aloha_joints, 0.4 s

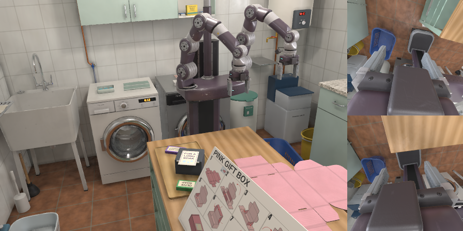R joints -35 9 15 106 0 50 35, 350 15 233, 0 0 -100, 0 -100 0, 94. L joints 27 8 -2 120 0 55 -27, 338 334 279, 0 0 -100, 0 -100 0, 94. Torso joints 754. Base. Camera 1679 -718 746, -89 24 -39, 28 96 -6
[0.477, 0.131, -0.043, 2.090, -0.001, 0.964, -0.477, 1.00, -0.610, 0.165, 0.257, 1.847, 0.000, 0.874, 0.610, 1.00, 0.754, 0.000, 0.000, 0.000]

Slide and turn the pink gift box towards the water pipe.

[0.475, 0.128, -0.043, 2.093, -0.001, 0.964, -0.474, 1.00, -0.608, 0.161, 0.258, 1.851, 0.001, 0.872, 0.607, 1.00, 0.754, 0.014, 0.028, -0.029]
